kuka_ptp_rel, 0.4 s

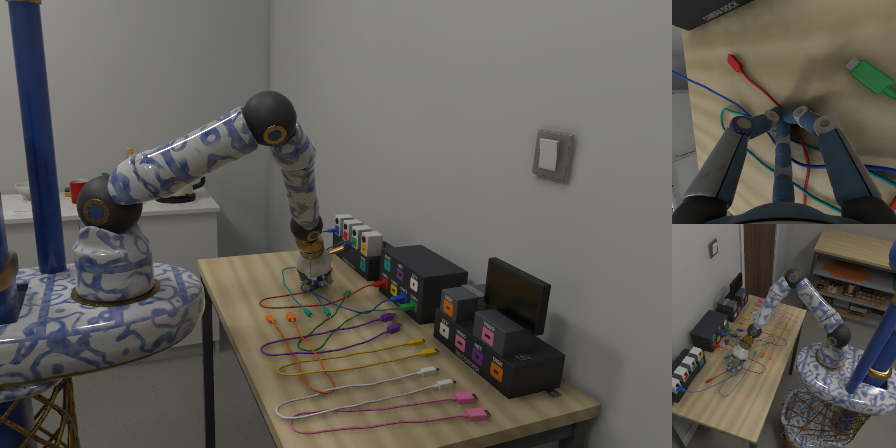R joints 28 55 41 115 -12 -2 128, 550 173 15, 34 51 -79, -42 -66 -62, 0, tips 0 -7 148, 6 2 146, -6 2 147. Torso joints 513. Base. Camera 59 -1050 547, 38 88 -27, 92 -39 4

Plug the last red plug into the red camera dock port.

PTP_REL {A1 0.84, A2 -2.03, A3 2.00, A4 -0.36, A5 0.90, A6 2.40, A7 0.09}
GRIP(0.2)
SET_thumb({thumb_x 0.0, thumb_y -2.8, thumb_z 0.3})
SET_index({index_x 2.2, index_y 1.8, index_z 0.5})
SET_middle({middle_x -2.2, middle_y 1.3, middle_z 0.9})
